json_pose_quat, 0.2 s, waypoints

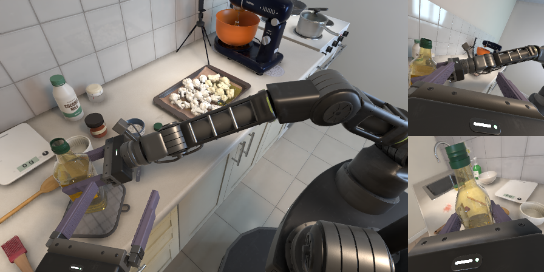R 578 464 161, 49 80 -34, 85 -52 0, 65. L 399 417 263, 59 -80 -7, -80 -59 10, 110. Camera 170 466 653, 45 -50 -74, -69 -72 7
{"right": {"position": [0.578, 0.464, 0.161], "rotation": [0.282, -0.714, -0.399, -0.501], "gripper": 0.065}, "left": {"position": [0.399, 0.417, 0.263], "rotation": [0.339, 0.668, -0.297, 0.592], "gripper": 0.110}}

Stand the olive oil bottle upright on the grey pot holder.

{"right": {"position": [0.579, 0.465, 0.160], "rotation": [0.279, -0.712, -0.401, -0.503], "gripper": 0.099}, "left": {"rotation": [0.338, 0.668, -0.298, 0.592]}}
